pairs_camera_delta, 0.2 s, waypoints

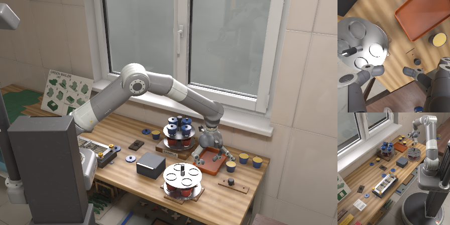R 191 238 1532, -1 88 47, 93 -16 32, 44, tips 0 -35 158, 30 120 161, 0 32 160, -30 120 161. Base. Camera 1098, 0 -88 -48

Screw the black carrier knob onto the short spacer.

position x=+45 y=+21 z=+15 rotation rx=+0.2 ry=-2.7 rz=-2.3 grip=+1 thumb thumb_x=+0 thumb_y=-1 thumb_z=+1 index index_x=+0 index_y=+3 index_z=-3 middle middle_x=+0 middle_y=+0 middle_z=+0 ring ring_x=+0 ring_y=+3 ring_z=-3 | base forward=+0 left=+0 turn_left=+0.0
